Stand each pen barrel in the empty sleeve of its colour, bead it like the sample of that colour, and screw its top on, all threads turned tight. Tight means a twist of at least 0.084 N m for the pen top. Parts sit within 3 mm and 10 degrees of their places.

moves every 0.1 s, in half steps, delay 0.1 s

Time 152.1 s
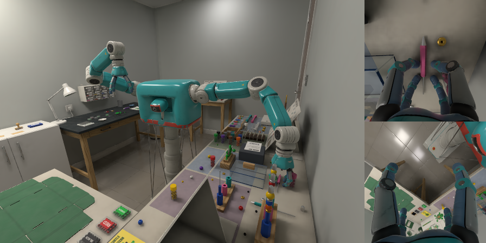C518 R414526488499600500585500448126t500427623i572500623m500572623r428500623e361505525 L599623408500600500598500520034t500524623i523500623m500477623r476500623e594530469

Lt500496500i496500500m500504500r504500500
Lt500495500i495500500
Lt500495500m500505500r504500500
Lt500495500i495500500m500505500r505500500
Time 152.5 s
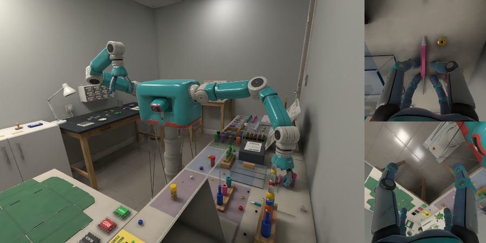C518 R414526488500600500585500448126t500427623i572500623m500572623r428500623e361505525 L599623408500600500598500520029t500521623i522500623m500479623r478500623e594530469

Lt500495500i495500500m500505500r505500500
Lt500495500i495500500m500505500r505500500
Lt500494500i495500500m500505500r505500500
Lt500494500i495500500m500505500r505500500
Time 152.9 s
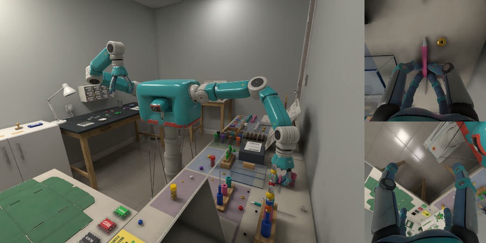C518 R414526488499600500585500448126t500427623i572500623m500572623r428500623e361505525 L600623408500600500598500520018t500516623i517500623m500484623r484500623e594530469

Lt500500499i500500499m500501500r503500500
Lt500496497i494500497m500506497r505500497
Lt500493496i490500495m500510495r508500495
hold
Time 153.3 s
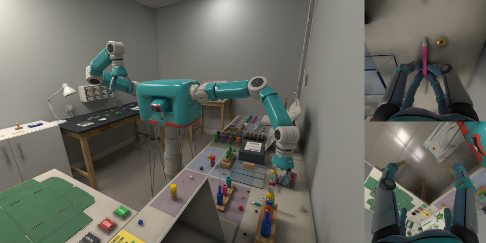C518 R414526488499600500585500448126t500427623i572500623m500572623r428500623e361505525 L599623408500600500598500520015t500514623i515500623m500486624r486500623e594530469

Lm500508496
Lr506500497
hold
hold
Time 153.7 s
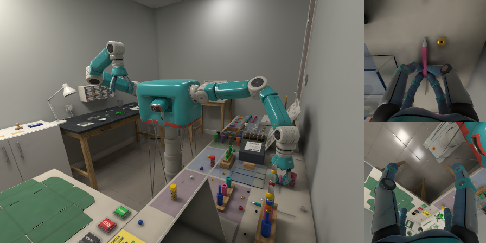C518 R414526488499600500585500448126t500427623i572500623m500572623r428500623e361505525 L599623408500600500598500520012t500513623i514500623m500487623r487500622e594530469

Le508516507
Le513528514
L500502502e516538519
Le518546525
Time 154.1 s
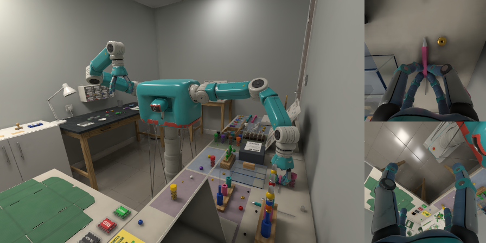C518 R414526488499600500585500448126t500427623i572500623m500572623r428500623e361505525 L599623408500600500598500520012t500513623i513500623m500487623r487500622e596532471

Le517548523
Le512556520
Le509558525
L503502503e505564522
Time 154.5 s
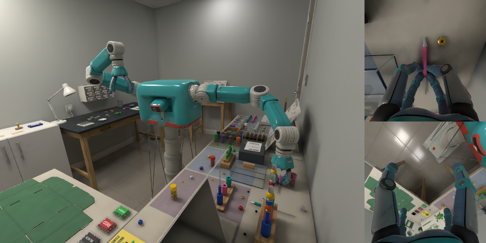C518 R414526488500600500585500448126t500427623i572500623m500572623r428500623e361505525 L599623408500600500598500520012t500513623i513500623m500487622r487500622e599542475

Le500566518
Le495566515
Le494552509
hold
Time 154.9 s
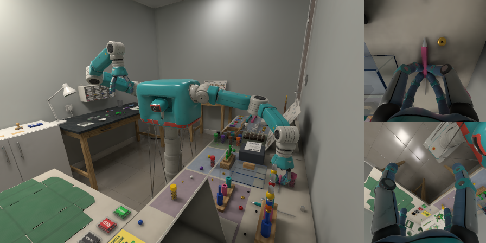C518 R414526488499600500585500448126t500427623i572500623m500572623r428500623e361505525 L599623408500600499598500520011t500513623i513500623m500488622r488500622e599556480

hold
hold
L500492502
L500480502
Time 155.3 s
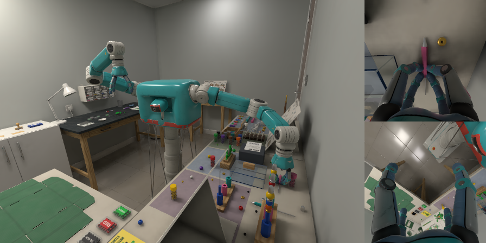C518 R414526488500600500585500448126t500427623i572500623m500572623r428500623e361505525 L599622408500600499598500520011t500512623i513500622m500488622r488500622e599558480

L494468501
L484456499
L468438495
L455424491e499474488
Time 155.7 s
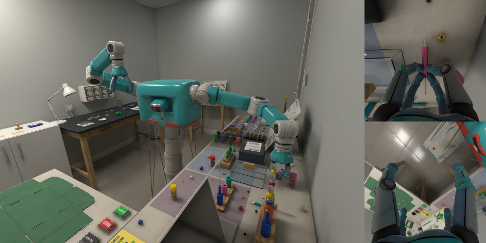C518 R414526488499600500585500448126t500427623i572500623m500572623r428500623e361505525 L597615408500600499598500520010t500512623i512500622m500488622r488500622e600555480

L446414487
L446418485502504502500
L461442488502526502500
L480470492500548500500
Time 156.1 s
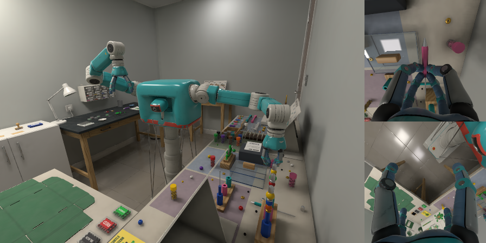C518 R414526488499600500585500448126t500427623i572500623m500572623r428500623e361505525 L585598405500600500599500516010t500512623i512500622m500488622r488500622e599548476

L493486495498558500500
L495492495498562500500
L495492495500562500500
L495490495500562500500
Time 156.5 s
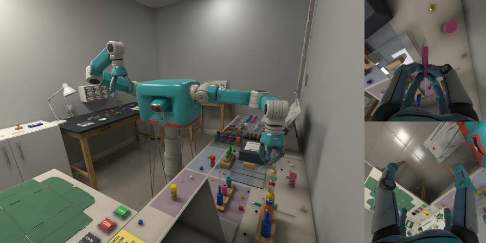C518 R414526488499600500585500448126t500427623i572500623m500572623r428500623e361505525 L583595403500600500596500472010t500512623i512500622m500488622r488500622e598545474

L495492495498562500500
L495494495498562500500
L496494493500564500500
L496494491500564498500i494501497r505501498
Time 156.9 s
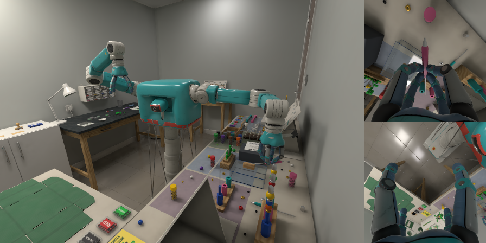C518 R414526488499600500585500448126t500427623i572500623m500572623r428500623e361505525 L582594402499600500572500431010t500512623i512500622m500488622r488500622e597543473

L496496491498562498500
L498496492498562500500e494506489
L500498492500562500500
L498502490500564500500
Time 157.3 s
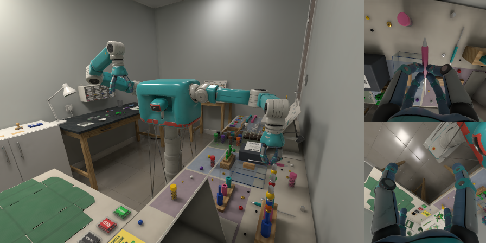C518 R414525488499600500585500448126t500427623i572500623m500572623r428500623e361504525 L581593400500600500532500405010t500512623i512500622m500488622r488500622e596543471

L498504492498564498500
L500500492498562500500
L503502493500562500500
L503504493500564500500
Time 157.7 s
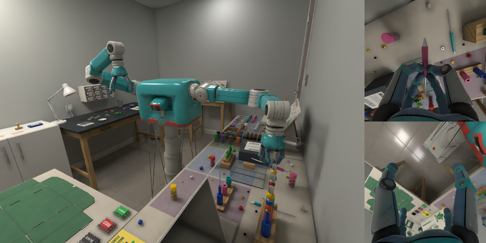C518 R414526488499600500585500448126t500427623i572500623m500572623r428500623e360504525 L581594397500600500484500401010t500512623i512500622m500488622r488500622e595543469

L501504494498564500500
L503504493498562498500
L504508491498560498500e496512491
L507518486500554500500
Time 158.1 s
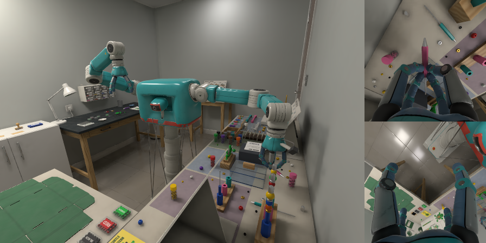C518 R414526488499600500585500448126t500427623i572500623m500572623r428500623e360504525 L582596396500600500445500417010t500512623i512500622m500488622r488500622e594542467

L521544473500532500500
L532568458
L536582460
L535576464500500500500
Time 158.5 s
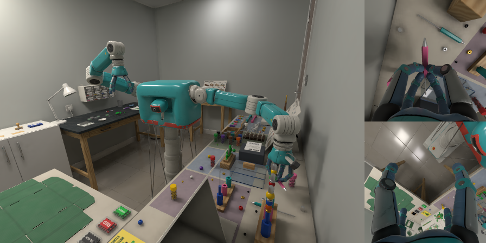C518 R414525488500600500585500448126t500427623i572500623m500572623r428500623e361505525 L587608389500600500425500434010t500512623i512500622m500488622r488500622e590550462

L528560476
L517546486
L509532494
L502520498
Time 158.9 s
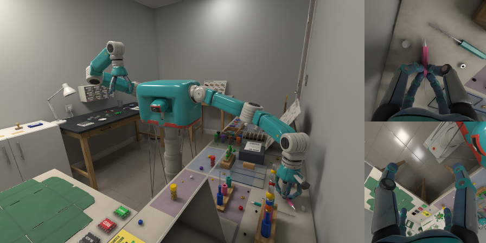C518 R414526488499600500585500448126t500427623i572500623m500572623r428500623e361505525 L592621384500600501425500434010t500512623i512500622m500488622r488500622e581558455

L500508500
hold
hold
Lt500497498i496501498m500505498r504501498
Lt500499499i499500499m500502499r501500499
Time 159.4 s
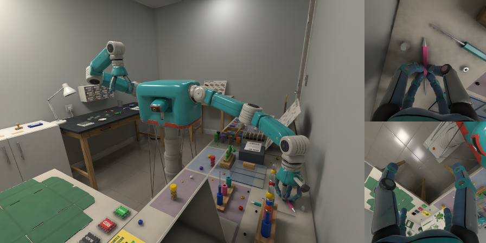C518 R414526488500600500585500448126t500427623i572500623m500572623r428500623e361505525 L592622384500600500425500434010t500512622i512500622m500488622r488500622e580559454

Lt500501500i501500500m500499500r499500500
Lt500502500i502500500m500498500r498500500
Lt500503500i503500500m500496500r496500500
Lt500504500i505500500m500495500r495500500
Lt500508501i508500501m500492501r492500501
Lt500508500i509500501m500492501r493500501
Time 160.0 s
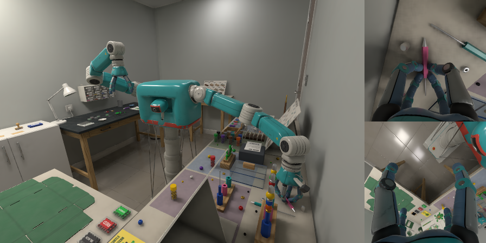C518 R414526488499600500585500448126t500427623i572500623m500572623r428500623e361505525 L592623384500600500425500434019t500516622i516500622m500484622r484500622e580559454

Lt500506501i505500501m500495501r496500501
Li503500501m500496501r499500501
Lt500500501i502500501
Lt500498499i498500499m500502499r503500499
Lt500494498i492500497m500508497r508500497
